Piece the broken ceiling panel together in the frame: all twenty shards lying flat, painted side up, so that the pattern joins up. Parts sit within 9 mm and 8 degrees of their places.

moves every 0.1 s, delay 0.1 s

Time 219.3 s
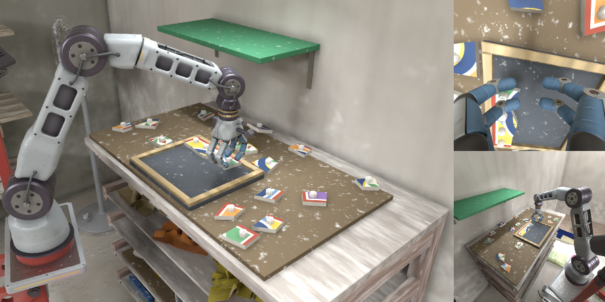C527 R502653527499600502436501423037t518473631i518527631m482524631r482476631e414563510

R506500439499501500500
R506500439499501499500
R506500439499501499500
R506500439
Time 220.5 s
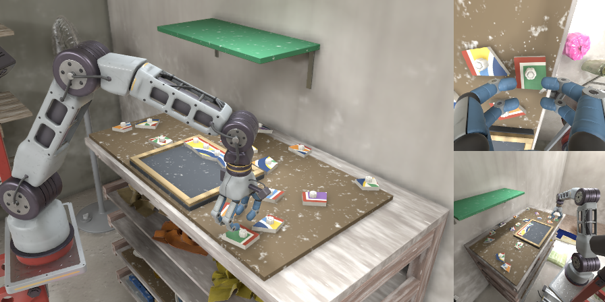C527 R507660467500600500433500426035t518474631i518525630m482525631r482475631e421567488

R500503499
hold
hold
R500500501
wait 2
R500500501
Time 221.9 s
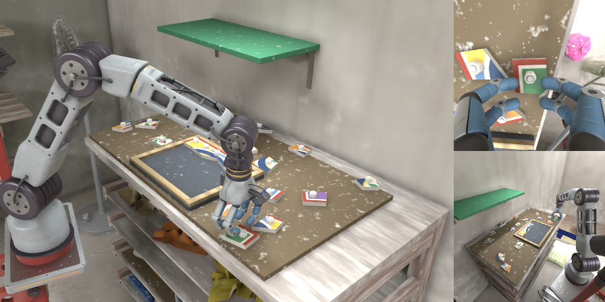C527 R507663467500600500433500426027t518479630i518522630m482521631r482479631e422568488

R500508499t500502500i500495500m500495500r500505500
R500505500t500502500i500495500m500495500r500505500
R500503500t500503500i500495500m500495500r500505500
Rt500503500i500495500m500495500r500505500
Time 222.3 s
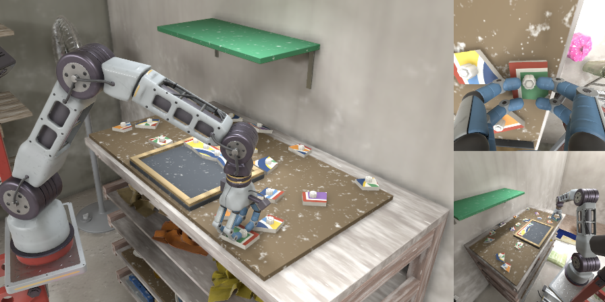C527 R507666467500600500433500426019t518482631i518517630m482516631r482484631e422568488

Rt500499500i500501500m500495500r500505500
Ri500501500m500495500r500505500
Rm500495500r500505500
Rm500495500r500505500
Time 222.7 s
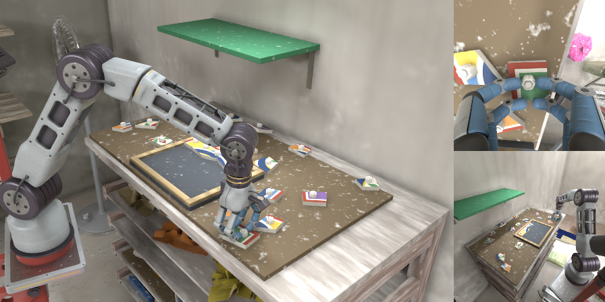C527 R507666467500600500433500426020t518481631i518517631m482510631r482490631e422568488

Rm500495500r500505500
Rt500505499i500495498m500497498r500503498
Rt500509497i500489495m500491494r500508494
Rt500502500i500499500m500499499r500501499
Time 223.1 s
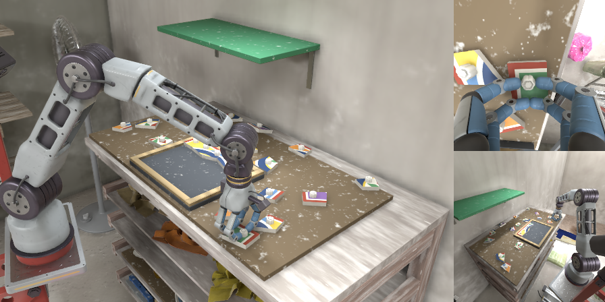C527 R507666467500600500433500426017t518483631i518516630m482507631r482494631e422568488

Rt500505498i500494497m500493497r500507497
Rt500508496i500488494m500488494r500512494
Rt500511494i500484491m500485490r500516490
Rm500485490
Rt500511494i500484491m500484490r500516490
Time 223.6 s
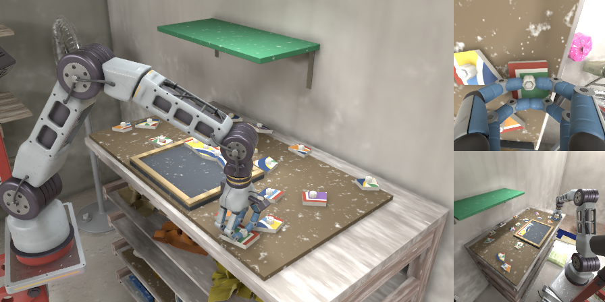C527 R507666467500600500433500426014t518484630i518515630m482506630r482494630e422568488

R500499499
hold
hold
hold
R500494500
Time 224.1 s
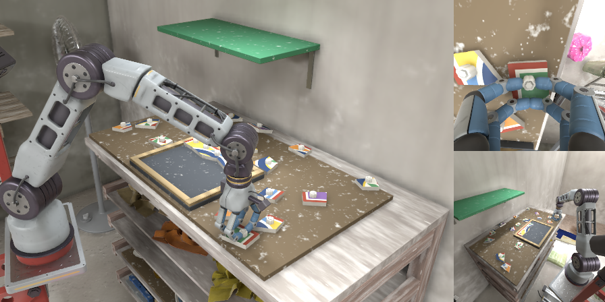C527 R507666467500600500433500426014t518485630i518515630m482506631r482495631e422568487

R500487501
R500475507
R501468515500501500500
R501467533500502500500
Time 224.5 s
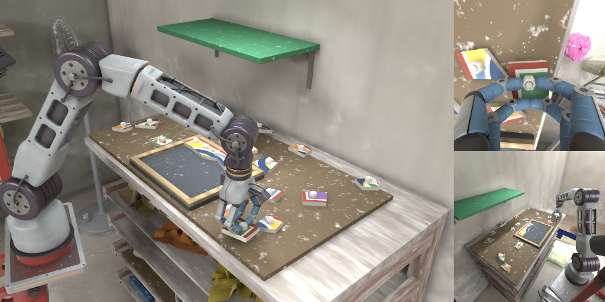C527 R508657469501600500433500426014t518485630i518515630m482506631r482495631e420566489

R501474548500503501500
R501482560500503500500
R501490563500504500500
R501497565500504500500
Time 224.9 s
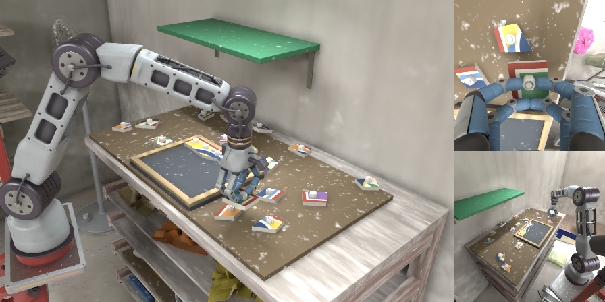C527 R508649491500600500429500429014t518485630i518515630m482506631r482495631e417564498

R501500565500505500500
R501500565500505500500
R501500565500504500500
R502502564501504500500
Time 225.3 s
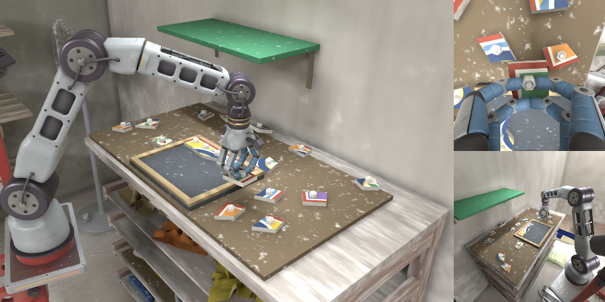C527 R509649518500600499425500434014t518485630i518515630m482506631r482495631e418564508

R502505562501504500500
R501511554
R500515543500502500500
R500516526
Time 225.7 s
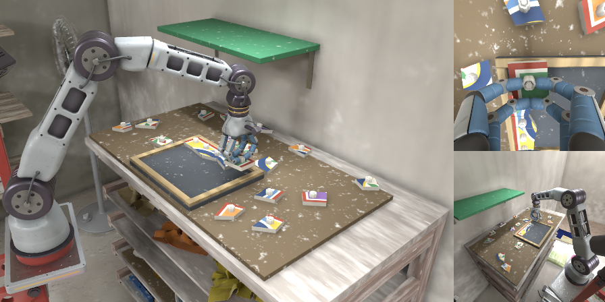C527 R509653540500600500422500437014t518485630i518515630m482506631r482495631e421567516

R500513512
R500508503
hold
hold
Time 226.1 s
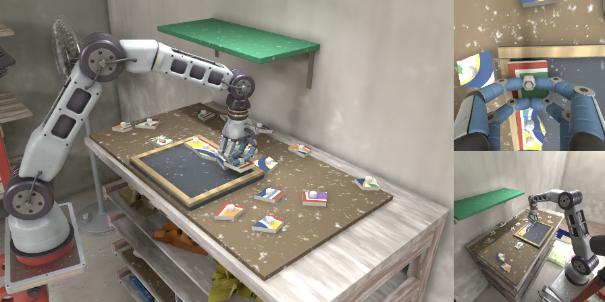C527 R509657543500600500422500438014t518485630i518515630m482506631r482495631e422568518

hold
R501501499500502500500
R501503499500504500500
R501506499
R500507500
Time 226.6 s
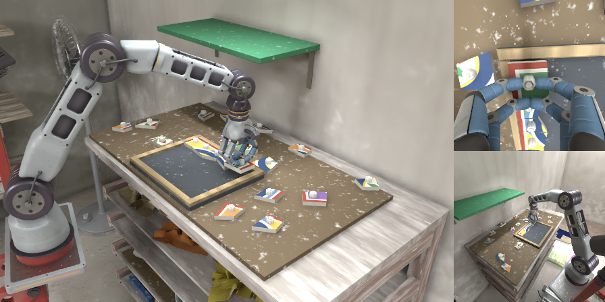C527 R509658543500600500420500440014t518485630i518515630m482506631r482495631e423569518

R500508500
R500508501
R501507501
R501505501
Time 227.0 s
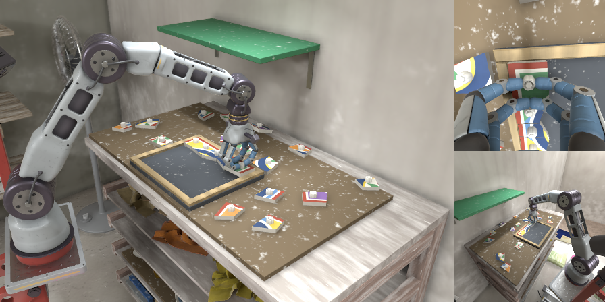C527 R510661543500600500420500440014t518485630i518515630m482506631r482495631e424569518

hold
R500501500
hold
hold
Rt500506497i500491496m500491495r500509495
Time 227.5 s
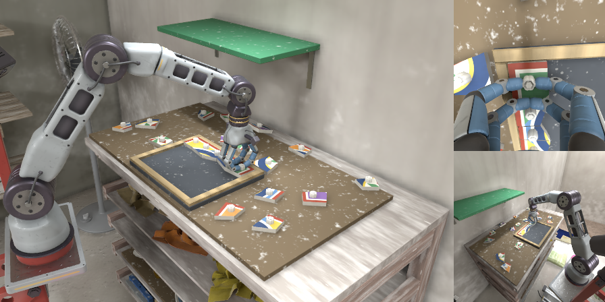C527 R510662543500600500420500440014t518485630i518515630m482506631r482495631e424570518

R500499500t500500501i500499500m500499500r500501500
Rt500499500i500501500m500501500r500499500
R500497500
R500493500t500499499i500500499m500501499r500499499
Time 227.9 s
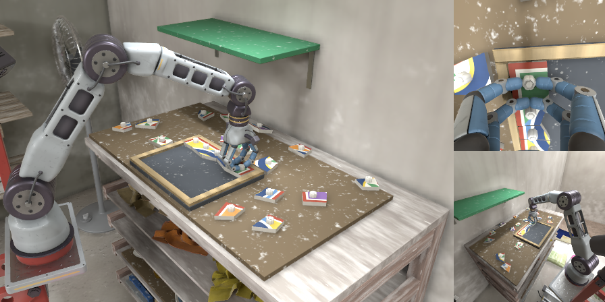C527 R510662543500600500420500440018t518483631i518517631m482507631r482493631e424570518

R500488498t500499499i500500499
R503482489t500495500i500504500m500505500r500495500
R507478476500499500500t500493500i500508500m500511500r500489500
R511482459500498500500t500491501i500511500m500516500r500484500
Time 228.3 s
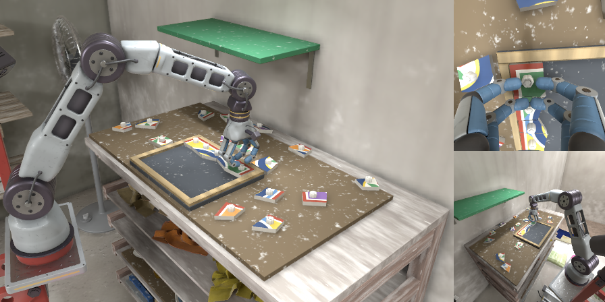C527 R511655539500600500420500440025t518479631i518520631m482511631r482489631e423568516

R513491447500496500500m500514500r500486500
R515497440500495500500t500497501i500504500
R516499439500495500500t500501500
R516501439500496500500t500502499i500498500
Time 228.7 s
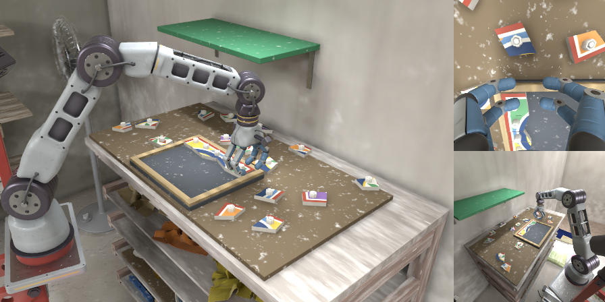C527 R517652516500600500424500435038t518473632i518527631m482525631r482475631e425569507

R516501439500496500500
R516503439500495500500
R516506441500495500500
R513511449
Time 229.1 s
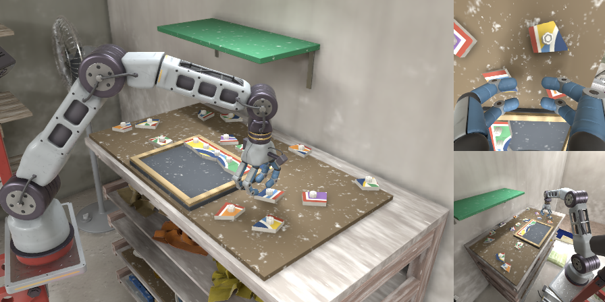C527 R523654491500600501428500430035t518475630i518526630m482525631r482475631e431573497

R510515460499498500500
R506516476
R503514489
R501508497
